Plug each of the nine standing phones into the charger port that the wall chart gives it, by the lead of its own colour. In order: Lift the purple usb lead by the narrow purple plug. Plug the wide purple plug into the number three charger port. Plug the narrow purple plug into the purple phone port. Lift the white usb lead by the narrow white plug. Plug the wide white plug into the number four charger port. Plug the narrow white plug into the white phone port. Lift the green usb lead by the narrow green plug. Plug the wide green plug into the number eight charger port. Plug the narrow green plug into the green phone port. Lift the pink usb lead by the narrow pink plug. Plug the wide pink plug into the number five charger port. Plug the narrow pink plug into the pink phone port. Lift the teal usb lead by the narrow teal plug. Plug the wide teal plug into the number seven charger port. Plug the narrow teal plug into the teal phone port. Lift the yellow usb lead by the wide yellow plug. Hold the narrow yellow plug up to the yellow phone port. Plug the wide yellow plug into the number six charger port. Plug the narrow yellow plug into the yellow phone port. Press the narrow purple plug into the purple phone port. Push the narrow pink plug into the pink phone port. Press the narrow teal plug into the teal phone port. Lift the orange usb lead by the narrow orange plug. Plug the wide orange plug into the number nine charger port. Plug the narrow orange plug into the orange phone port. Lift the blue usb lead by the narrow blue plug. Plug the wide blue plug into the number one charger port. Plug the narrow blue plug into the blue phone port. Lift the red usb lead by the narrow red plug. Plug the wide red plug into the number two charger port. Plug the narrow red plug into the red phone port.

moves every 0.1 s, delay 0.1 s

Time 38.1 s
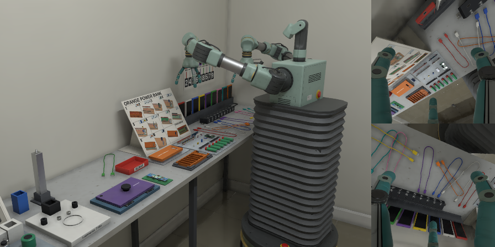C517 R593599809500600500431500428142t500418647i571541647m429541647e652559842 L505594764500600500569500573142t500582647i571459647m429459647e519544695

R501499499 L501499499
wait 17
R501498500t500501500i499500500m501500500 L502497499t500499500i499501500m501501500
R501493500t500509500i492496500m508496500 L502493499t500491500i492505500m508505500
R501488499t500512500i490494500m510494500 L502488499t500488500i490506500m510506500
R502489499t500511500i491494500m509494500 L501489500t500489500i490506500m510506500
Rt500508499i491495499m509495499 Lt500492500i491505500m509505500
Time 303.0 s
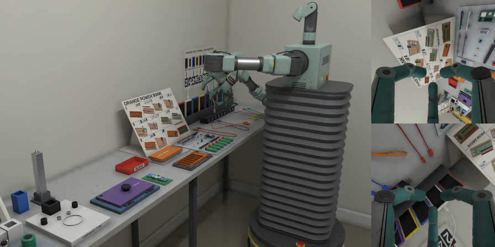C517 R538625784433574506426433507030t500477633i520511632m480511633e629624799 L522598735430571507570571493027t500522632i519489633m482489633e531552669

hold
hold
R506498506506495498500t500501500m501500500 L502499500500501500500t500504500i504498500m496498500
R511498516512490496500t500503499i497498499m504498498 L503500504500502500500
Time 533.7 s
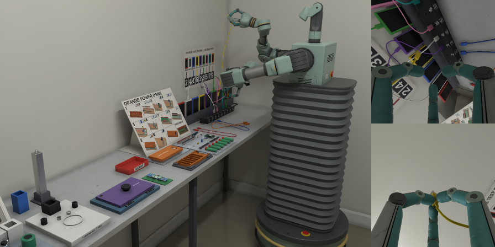C517 R566499836419471550462592492009t500494633i513508633m486508633e633559855 L565620821441571539559571461035t500526633i522487632m478487632e560584741

R492484466525511498500 L503499502
R495491480514507499500 L502499501
R499495490507503500500
hold
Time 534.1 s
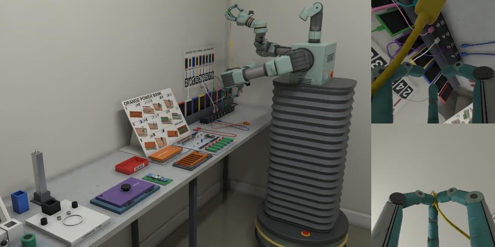C517 R563494826424458550465591522009t500494633i513508633m486508633e630552852 L565620822441571539559571461035t500526633i522487632m478487632e560584742

hold
hold
hold
hold
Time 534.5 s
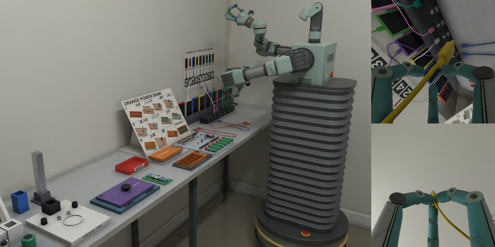C517 R563494826424458550465591524009t500494633i513508633m486508633e630552852 L566620823441571539559571461035t500526633i522487632m478487632e560584742

hold
hold
hold
L510497494
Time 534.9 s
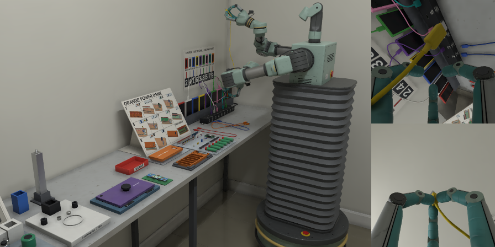C517 R563494825424458550465591523009t500494633i513508633m486508633e630552852 L566620823441571539559571461035t500526633i522487632m478487632e560584742

L519494488
L527487483
L528480482501500501500
L525473483501500502500
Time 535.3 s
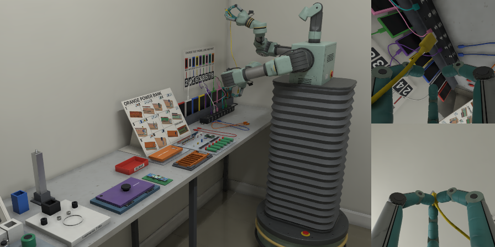C517 R563494826424458550465591523009t500494633i513508633m486508633e630552852 L572618819441571540559571461035t500526633i522487632m478487632e560582743

L521470486501500503500e496462512
L513476491
L507487495
hold
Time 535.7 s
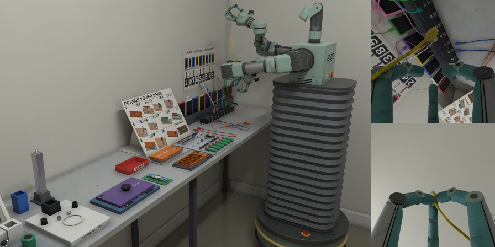C517 R563494826424458550465591523009t500494633i513508633m486508633e630552852 L578609814439568541557573462035t500526633i522487632m478487632e559571747

hold
hold
hold
hold
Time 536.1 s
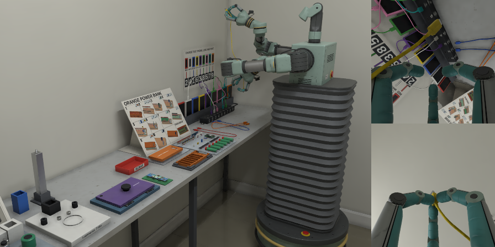C517 R563494826424458550465591523009t500494633i513508633m486508633e630552852 L578609814439569541557573462035t500526633i522487632m478487632e559570747

L502498499
hold
hold
hold
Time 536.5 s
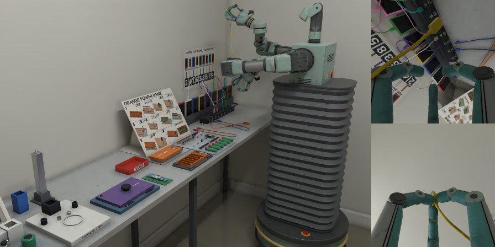C517 R563494826424458550465591523009t500494633i513508633m486508633e630552852 L578609814439569540557573462035t500526633i522487632m478487632e559570747

hold
hold
hold
L499499497
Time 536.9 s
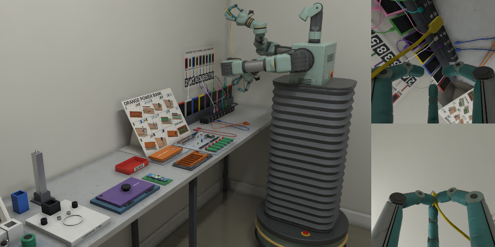C517 R563494826424458550465591523009t500494633i513508633m486508633e630552852 L578609814439569540557573462035t500526633i522487632m478487632e559570747

L496498495
L491498492
L488498490
L486499488
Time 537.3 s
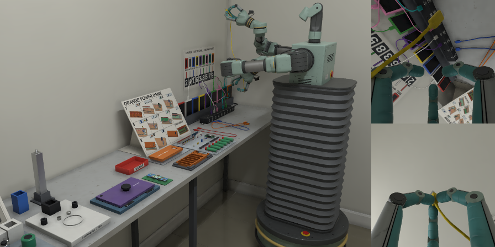C517 R563494826424458550465591523009t500494633i513508633m486508633e630552852 L576609813440569540557573462035t500526633i522487632m478487632e558571744

L487499487
L487499486
L487498487
L487498487
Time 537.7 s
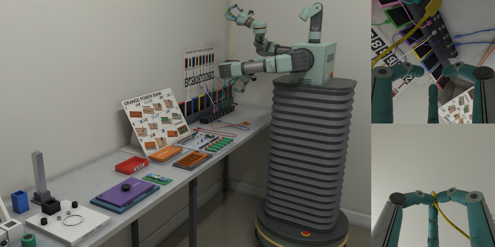C517 R563494825424458550465591523009t500494633i513508633m486508633e630552852 L570609809440569541557573462035t500526633i522487632m478487632e555573737

L488499486
L488499486
L488499486
L488498486
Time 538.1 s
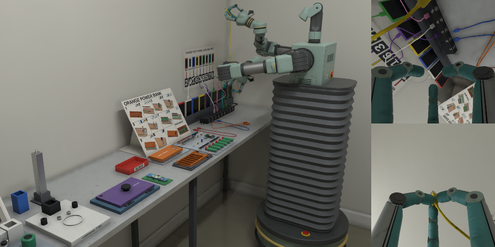C517 R563494825424458550465591523009t500494633i513508633m486508633e630552852 L566609804440569541557573462035t500526633i522487632m478487632e552574730

L490498485
L496499486e497507484
L503499487
L511499489
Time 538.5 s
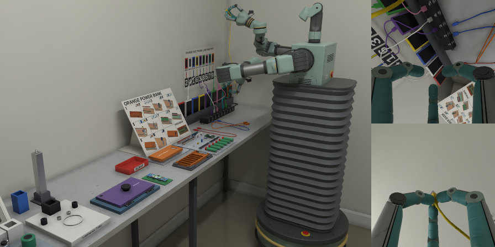C517 R563494825424458550465591523009t500494633i513508633m486508633e630552852 L562609799440569541557573462035t500526633i522487632m478487632e551575724

L515498491
L518498492
L519498494
L518498498
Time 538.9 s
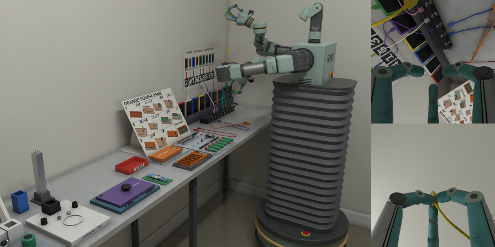C517 R563494825424458550465591523009t500494633i513508633m486508633e630552852 L567609796440568541557573462035t500526633i522487632m478487632e551572726

L517498503e503487517
Ri475486476 L515499509e504484520
L513498513
L511499516
